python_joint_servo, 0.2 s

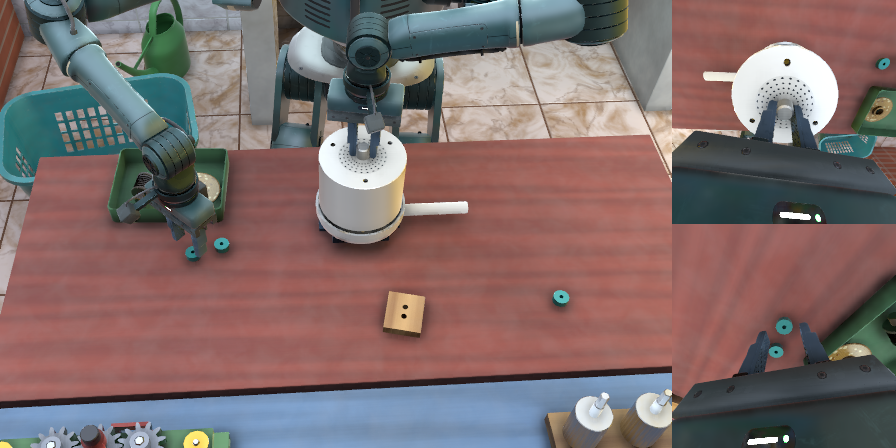R joints 96 50 -111 102 -90 73 -95, 458 -243 50, 0 0 -100, -55 -83 0, 43. L joints 117 22 -104 115 -69 78 -94, 347 35 192, 0 0 -100, -2 -100 0, 21. Torso joints 355. Base. Camera 1194 72 1053, -62 -6 -78, -11 99 1
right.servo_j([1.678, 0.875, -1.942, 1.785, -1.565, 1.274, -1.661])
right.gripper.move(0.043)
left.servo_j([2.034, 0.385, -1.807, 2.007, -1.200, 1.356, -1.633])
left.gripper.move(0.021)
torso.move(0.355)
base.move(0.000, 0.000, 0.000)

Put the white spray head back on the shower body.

left.servo_j([2.026, 0.383, -1.814, 2.011, -1.213, 1.348, -1.628])
left.gripper.move(0.015)
